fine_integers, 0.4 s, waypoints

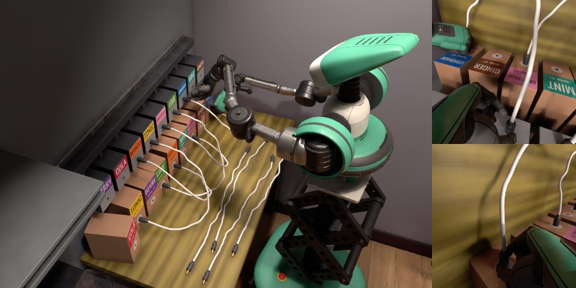R 694 -198 60, 80 -2 -61, -36 79 -50, 0, tips 17 45 120, 15 69 127, 6 45 62, -10 44 56, -23 42 51. L 658 19 273, 62 69 -38, -11 55 83, 16, tips 15 -25 124, 15 -69 126, 6 -44 74, -10 -40 66, -21 -39 59. Base. Camera -153 1120 1264, 39 -62 -68, -85 -53 0
69365,-19812,5951,-7149,21318,-3832,0,1712,4512,12032,1500,6897,12657,616,4535,6236,-1024,4374,5567,-2257,4232,5071,65837,1857,27317,2953,21646,12153,1630,1464,-2488,12446,1532,-6874,12555,634,-4364,7430,-966,-4021,6602,-2102,-3942,5936,0,0,0

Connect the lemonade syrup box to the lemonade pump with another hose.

69233,-19767,5682,-6911,21322,-4153,0,1882,5775,11445,1883,4471,11952,613,4532,6244,-1030,4380,5559,-2224,4227,5083,65851,1813,27309,2955,21638,12155,1651,1472,-2453,12432,1509,-6926,12558,626,-4357,7371,-967,-4021,6603,-2166,-3945,5928,-45,-11,-9
